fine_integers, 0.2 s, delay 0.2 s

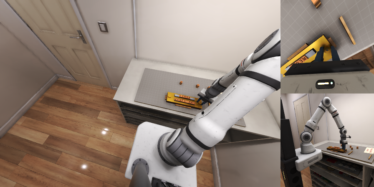R 445 -208 905, 0 0 -100, -51 -86 0, 25. Base. Camera -9 168 1574, 52 14 -84, 26 -97 0
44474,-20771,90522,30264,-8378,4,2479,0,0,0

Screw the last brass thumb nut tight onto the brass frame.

44453,-20683,90493,23455,-20887,-3,0,0,-1,0
